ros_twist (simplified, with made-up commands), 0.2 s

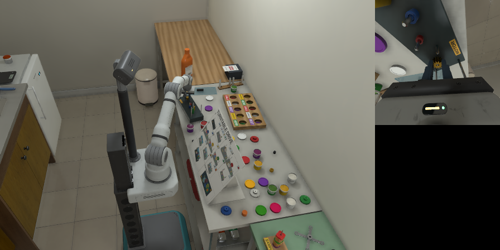R 381 695 72, 10 32 -94, -96 30 0, 20. Base. Camera -1 -1125 1462, 15 72 -67, 98 -20 1

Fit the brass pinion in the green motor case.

twist: {linear: {x: 0.000, y: 0.001, z: -0.035}, angular: {x: 0.00, y: 0.00, z: 0.00}}
gripper: {position: 0.011}
cmd_vel: {linear: {x: 0.000, y: 0.000}, angular: {z: 0.00}}
